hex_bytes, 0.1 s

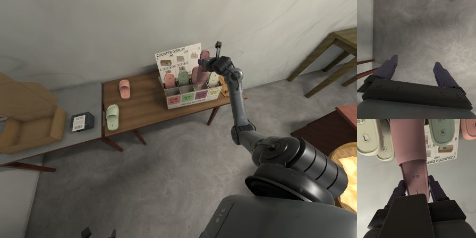R 167 472 695, -22 46 86, -97 0 -25, 62. L -341 718 -202, -35 93 13, 91 30 30, 94. Base. Head -49 60. Camera 1585, 0 87 50, 100 0 0

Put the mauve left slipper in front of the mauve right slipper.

8D37FA86980080080060E800800800800800800000800800800800800
